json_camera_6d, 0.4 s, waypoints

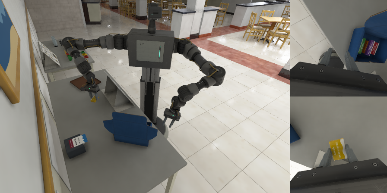R -428 15 1288, 1 84 55, -94 -17 29, 41. L 159 206 1113, -31 84 46, -94 -33 -3, 41. Base. Camera 1764, 3 -79 -62
{"right": {"position": [-0.428, 0.015, 1.288], "rotation": [-0.337, 0.520, -0.784, -0.941, -0.175, 0.289], "gripper": 0.041}, "left": {"position": [0.159, 0.206, 1.113], "rotation": [-0.130, 0.437, -0.890, -0.942, -0.334, -0.026], "gripper": 0.041}, "base": [0.000, 0.000, 0.000]}

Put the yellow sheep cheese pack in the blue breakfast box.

{"right": {"position": [-0.306, 0.084, 1.215], "rotation": [-0.285, 0.502, -0.817, -0.958, -0.129, 0.255], "gripper": 0.036}, "left": {"position": [0.159, 0.206, 1.113], "rotation": [-0.130, 0.437, -0.890, -0.942, -0.335, -0.027], "gripper": 0.041}, "base": [0.000, 0.000, 0.000]}
